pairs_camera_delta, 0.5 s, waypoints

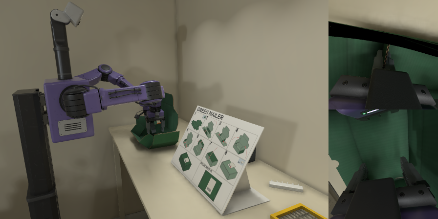R -52 125 1368, 0 95 33, 94 -11 32, 79. L -72 142 1512, 22 94 26, 35 18 -92, 7. Base. Camera 476, -4 -98 -21

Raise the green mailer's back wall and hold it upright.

R: position x=-21 y=-20 z=-111 rotation rx=-7.1 ry=+0.7 rz=-1.8 grip=-13 | L: position x=+0 y=+7 z=+1 rotation rx=-0.3 ry=+0.2 rz=+1.0 grip=-2
